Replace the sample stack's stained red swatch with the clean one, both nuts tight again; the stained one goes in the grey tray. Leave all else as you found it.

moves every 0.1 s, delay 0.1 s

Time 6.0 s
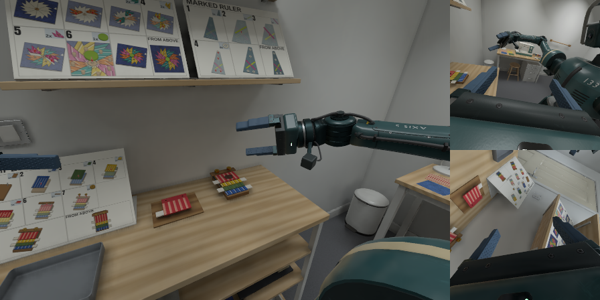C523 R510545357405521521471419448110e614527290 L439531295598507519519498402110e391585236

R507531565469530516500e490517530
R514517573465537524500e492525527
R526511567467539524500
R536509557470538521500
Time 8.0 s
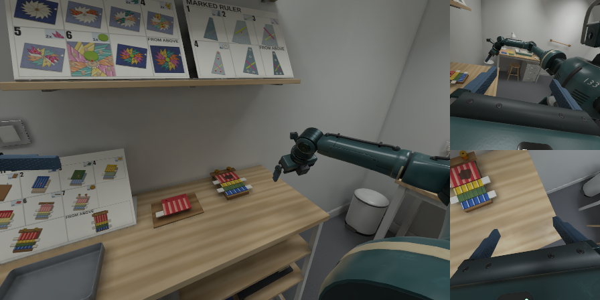C523 R562593397501586551597486521110e607546309 L439532295598507519519498402110e391585235

R505504487491508502500
R504503489493507501500
R503502491495505501500
R502502494497503500500
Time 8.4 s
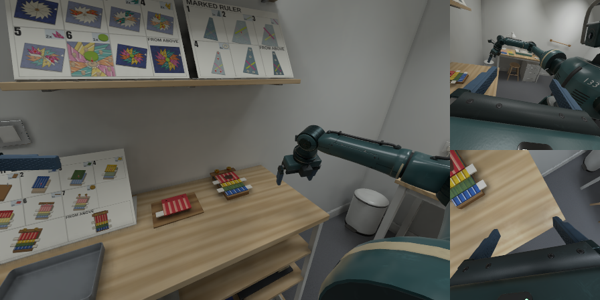C523 R565595390505592538599491509110e607547309 L439532295598507519519498402110e391585236

R501501497498502500500
hold
hold
hold
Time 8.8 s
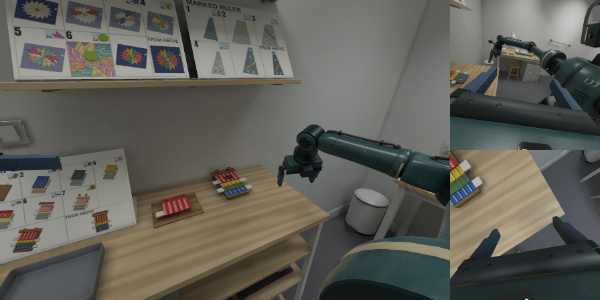C523 R565596389506593536599492506110e607547309 L439532295598507519519498402110e391585236

B502498504
B508492516
R500501500 B517485532
B526479547
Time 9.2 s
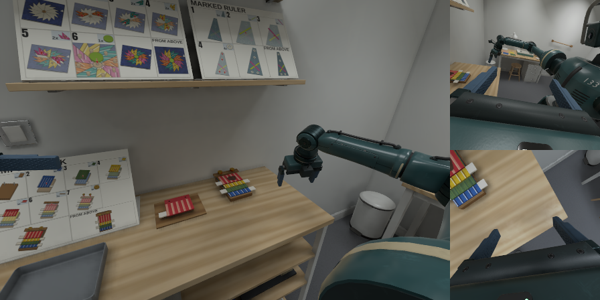C523 R563593397504593536599492510110e608545319 L440529299597507522523498403110e394583238

B532474559
B534471564
B534471563
B531474558
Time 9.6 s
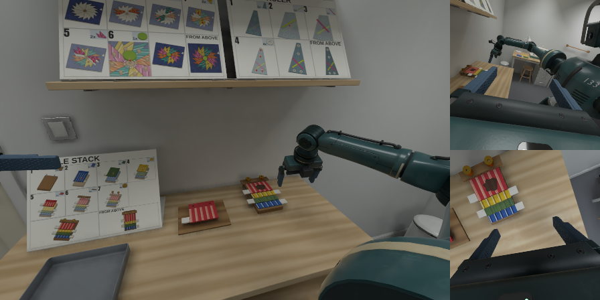C523 R559593395504593536599491512110e606544318 L439529294597507525525498403110e394582232

B526479549
B518485535
B509492517
hold
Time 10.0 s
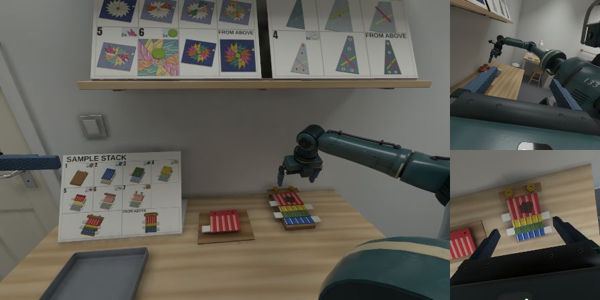C523 R563593390506593536599491507110e607544309 L438529295598507520520498402110e391582235

hold
hold
hold
hold
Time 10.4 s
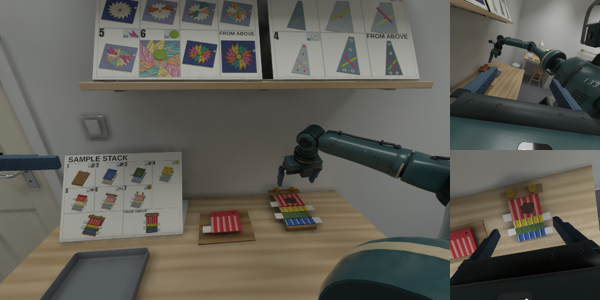C523 R566589388505593536599492507110e608540309 L440525293598507520520498402110e393579233

hold
R500500501
R500504505
R501508510500500501500
R501514518500499502500
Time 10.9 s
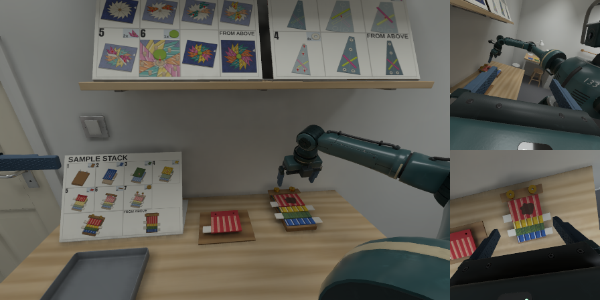C524 R566590390505593536599492507110e607543310 L440525293598507520520498402110e393579233

R501520526500499503500
R502526533500499504500
R502528536500499504500
R502525533500499503500
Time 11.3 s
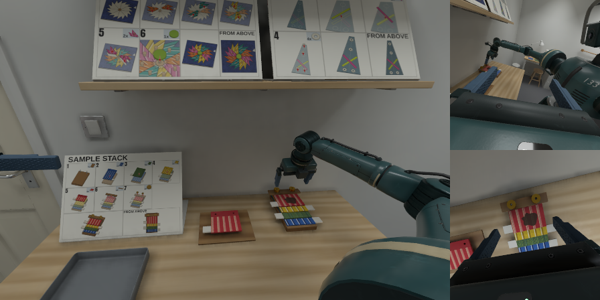C522 R565601401501593536600496508110e600558316 L438529295598507519519498402110e390582236

R501521528500500502500
R501515520500500501500
R501509513501500501500
R501504506
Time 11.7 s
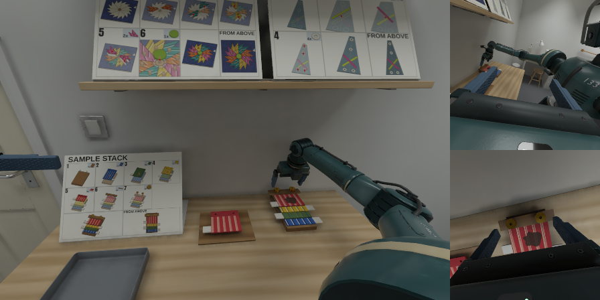C523 R565611414497594535600500509110e588568323 L438529295598507519519498402110e390582235

hold
hold
hold
R500504501
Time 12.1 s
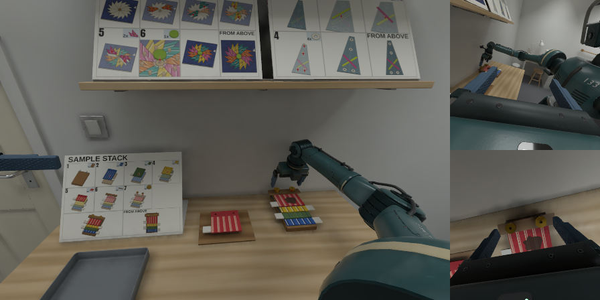C522 R565611415497593536600500509110e588568323 L438529295598507519519498402110e390582236

R499509502
R499512501
R500513501
R500511501
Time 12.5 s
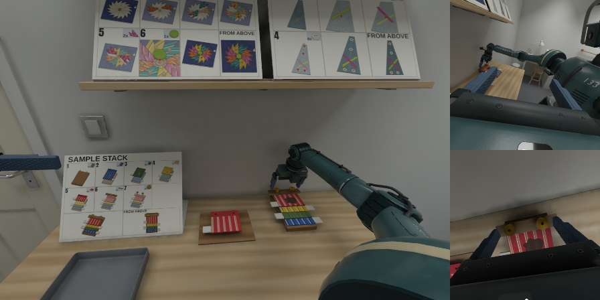C523 R565615416497593536600500509110e588569323 L438529295598507519519498402110e390582235

R500509500
hold
hold
hold
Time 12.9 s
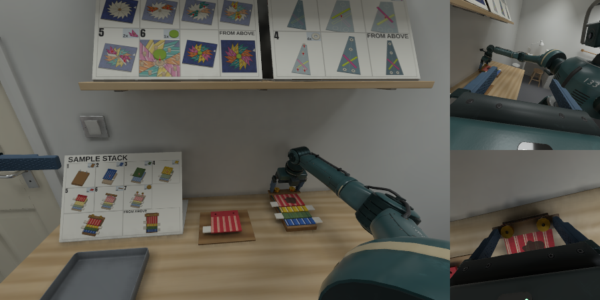C523 R565618416497593536600500509110e587570323 L438529295598507519519498402110e390582236

R500500500500500500483
hold
hold
hold
hold
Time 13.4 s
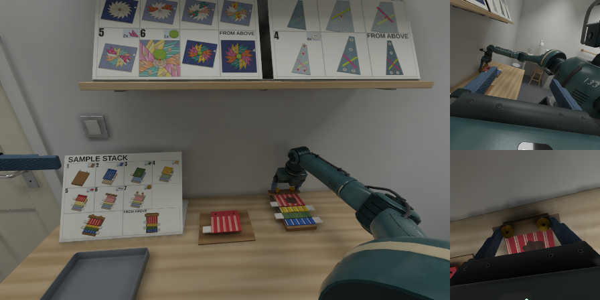C522 R565618416497593536600500509097e587570323 L438529295598507519519498402110e390582236

hold
hold
R500500500500500500506
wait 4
R500500496
R501500492
R502499486
R502498483
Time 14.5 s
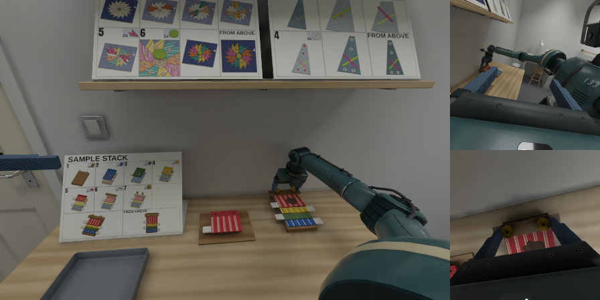C523 R565619413497593536600500509097e591569321 L438529295598507519519498402110e390582235

R502498481
R502498481
R501497481500499499500
R501497481
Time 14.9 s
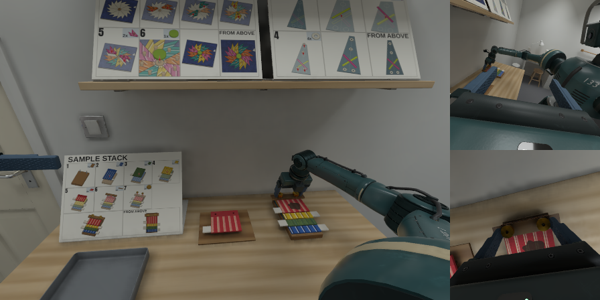C523 R566619404496593536600500509097e598564315 L438529295598507519519498402110e390582235

R502497482
R502497484
R501497488
R500498491
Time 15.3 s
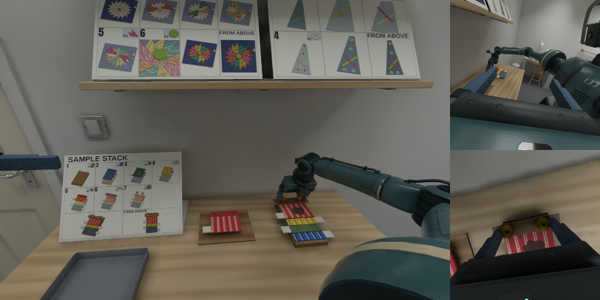C523 R566619397496593535600500509097e604556312 L438529295598507519519498402110e390582235

hold
hold
hold
R500499500500500500500
hold
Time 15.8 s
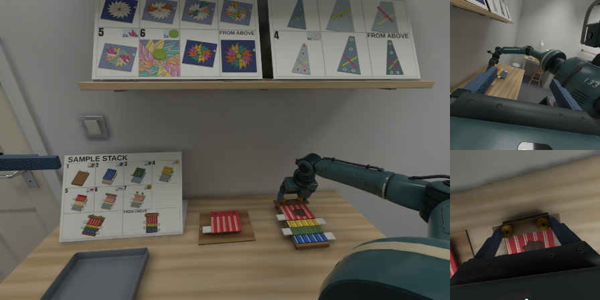C523 R566619396496594535600501509097e604554311 L438529295598507519519498402110e390582235

hold
hold
R500499499501500500513
hold
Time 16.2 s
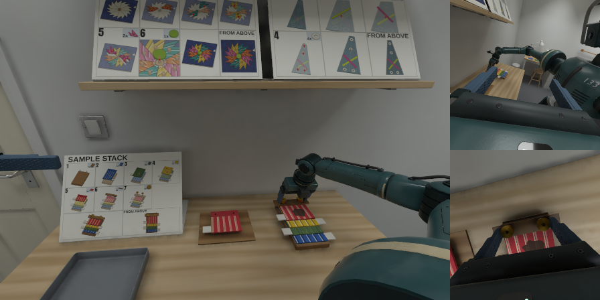C523 R566619396496593535600501509100e604554311 L438529295598507519519498402110e390582235

R500499499
hold
R500499500
R500495499500500499500
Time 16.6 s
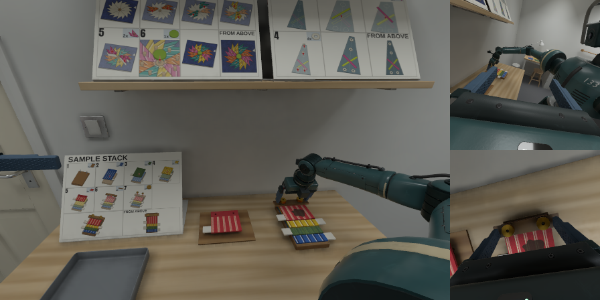C524 R568615395496593536600501510110e606550310 L440525293598507520520498402110e393579233

R500491499
R500488500
R500488500499503501460
R500491499497511504460
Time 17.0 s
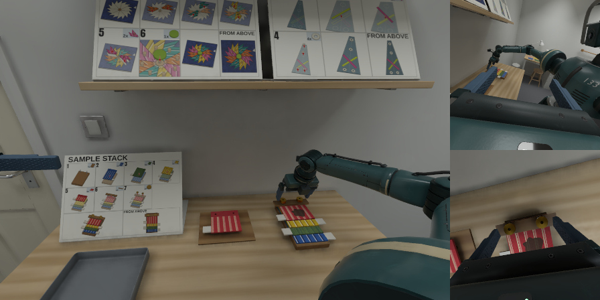C522 R566614396497593536600500509110e605552311 L438529295598507519519498402110e390582236

R500494499496520507460
R500495499494528509460
R500495498493532509460
R497497498493534509464
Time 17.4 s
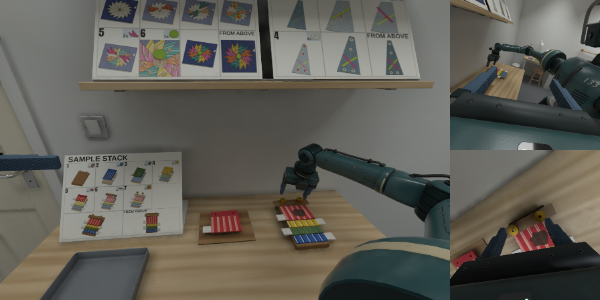C522 R567611395497596528594512469070e603556313 L438529295598507519519498402110e390582236

R496498499493536509500
R494499499493536508500
R493501499493535506500
R493502499493535505500
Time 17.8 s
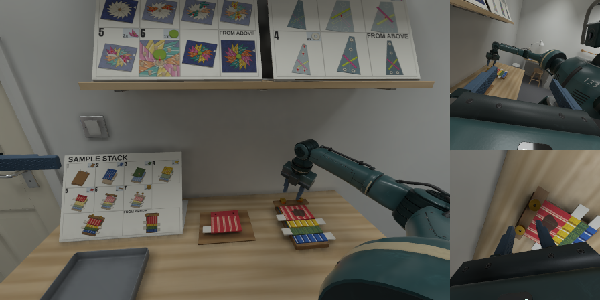C523 R564610395498598520567516428043e599562316 L438529295598507519519498402110e390582236

R492501499493536505500
R492501499493537504500
R492501499493536503500
R493501499494536502500
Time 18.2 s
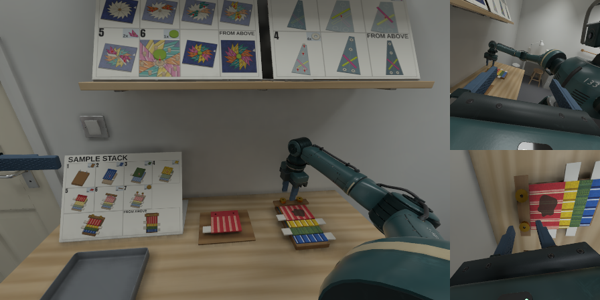C522 R561610395499600509512509401043e590569321 L438529295598507519519498402110e390582236

R493501499494534501500
R494501500495529500500
R495501500496523500500
R497500500497516500500
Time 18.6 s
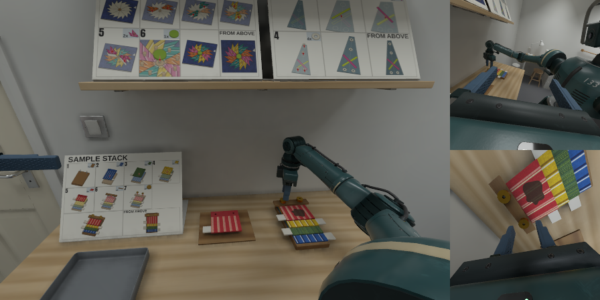C523 R558611395500600502467501406043e584572325 L438529295598507519519498402110e390582236

R498500499498509500500
hold
hold
R500505502
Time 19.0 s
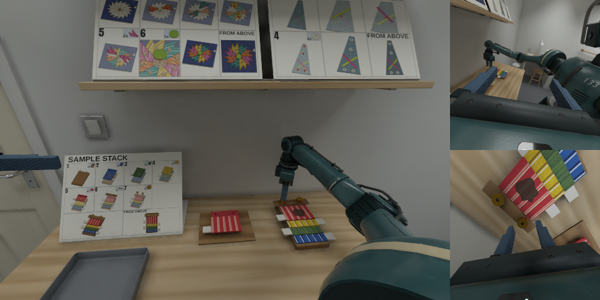C523 R557611395500600500460500409043e583572325 L438529295598507519519498402110e390582236

R501510503
R500514503
R500515503
R500513502
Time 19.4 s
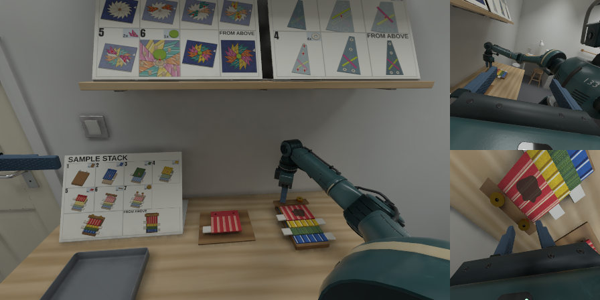C523 R558616396500600500460500408043e582574325 L438529295598507519519498402110e390582236

R500510500
R500506500
R500502500
hold
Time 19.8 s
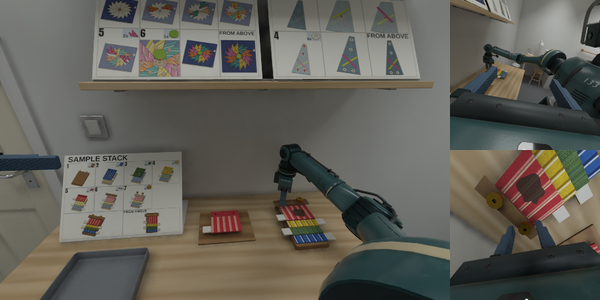C523 R557619396500600500460500408043e581575325 L438529295598507519519498402110e390582236

R500500500500500500477
hold
hold
hold
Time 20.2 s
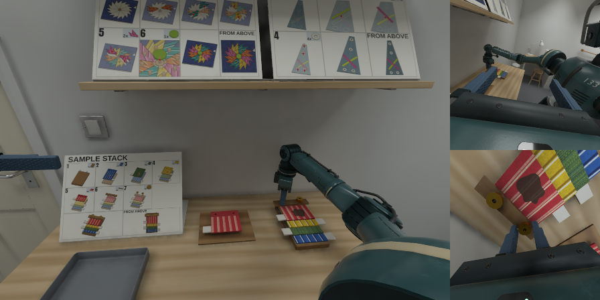C523 R557619396500600500460500408026e581575325 L438529295598507519519498402110e390582236

hold
hold
R500500500500500500494
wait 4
R500500500500493500500
R500499500500482500500
R500499500500466500500e504494500
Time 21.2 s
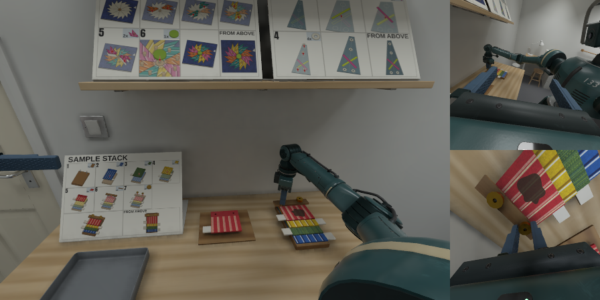C523 R557619396500600500464500407025e581575325 L438529295598507519519498402110e390582236

R500499500500453501500
R500499500500447502500
R500499500500445502500
R500499500500445501500
